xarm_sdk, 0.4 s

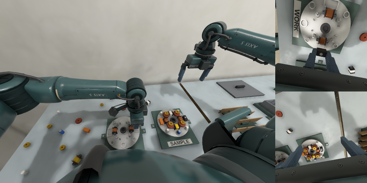R 380 -430 1023, 1 1 -100, -29 -96 -1, 110. L 313 -99 897, 0 0 -100, 97 -23 0, 27. Base. Camera 107 -30 1299, 69 -26 -68, -35 -94 0
right.set_servo_cartesian([379.9, -430.3, 1023.1, -179.4, -0.4, -16.6])
right.set_gripper_position(850)
left.set_servo_cartesian([312.6, -99.0, 897.5, -180.0, -0.3, 76.5])
left.set_gripper_position(206)
base.move(0.0, 0.0, 0.0)

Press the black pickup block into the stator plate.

right.set_servo_cartesian([380.0, -430.1, 1023.2, -179.4, -0.4, -16.6])
left.set_servo_cartesian([310.3, -100.7, 871.0, -179.9, -0.1, 76.6])
left.set_gripper_position(0)
base.move(-0.1, 0.1, 0.0)
